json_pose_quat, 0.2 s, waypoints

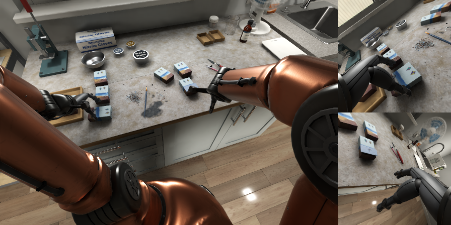R 467 51 94, 0 0 -100, 100 0 0, 81, tips 13 -11 103, 20 89 104, 5 90 105, -9 33 56. L 249 469 49, 20 -27 -94, -80 -59 0, 79, tips 13 7 104, 20 -85 106, 5 -85 106, -9 -34 55. Camera 45 34 568, 51 26 -82, 46 -89 0
{"right": {"position": [0.467, 0.051, 0.094], "rotation": [0.000, -0.707, -0.707, 0.000], "gripper": 0.081, "thumb": [0.013, -0.011, 0.103], "index": [0.020, 0.089, 0.104], "middle": [0.005, 0.090, 0.105], "ring": [-0.009, 0.033, 0.056]}, "left": {"position": [0.249, 0.469, 0.049], "rotation": [0.075, 0.880, -0.445, 0.152], "gripper": 0.079, "thumb": [0.013, 0.007, 0.104], "index": [0.020, -0.085, 0.106], "middle": [0.005, -0.085, 0.106], "ring": [-0.009, -0.034, 0.055]}}

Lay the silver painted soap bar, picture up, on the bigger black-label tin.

{"right": {"thumb": [0.013, -0.010, 0.103], "index": [0.019, 0.089, 0.104], "ring": [-0.008, 0.033, 0.056]}, "left": {"position": [0.249, 0.469, 0.048], "rotation": [0.074, 0.879, -0.445, 0.151], "thumb": [0.013, 0.006, 0.104], "index": [0.020, -0.084, 0.105], "middle": [0.005, -0.086, 0.105]}}
